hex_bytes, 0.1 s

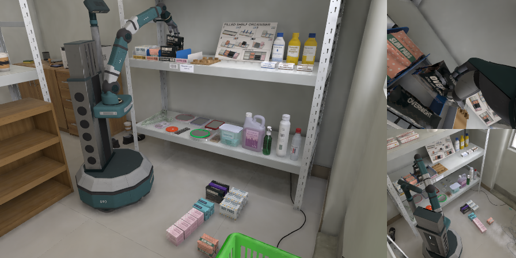R -144 150 2081, 18 98 -10, 50 0 86, 19, tips 15 29 125, 22 63 126, 4 64 125. Base. Camera 1253, 0 40 92, 100 1 0

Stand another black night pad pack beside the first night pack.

8197F985481280F7FCF40800800800800800800800800800800800800
